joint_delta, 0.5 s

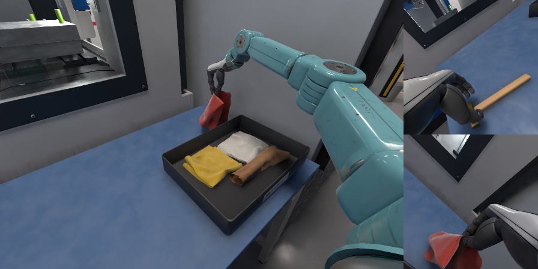R joints 112 58 -91 45 99 -57 -15, 670 -552 181, 9 0 -100, 100 0 9, 0, tips 13 34 125, 21 48 125, 7 49 125. L joints 81 98 -80 136 74 -45 38, 405 325 63, -9 -20 -98, -98 17 5, 42, tips 15 -18 124, 21 -75 126, 4 -75 125. Torso joints 201. Base. Head -41 36. Camera 180 -58 470, 61 -54 -58, -66 -75 0

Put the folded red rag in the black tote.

R546546411636393535739500t506535484i497482491m499490495 L501500501500501499500501t500500500i500500500m500500500 B500500500 E500500
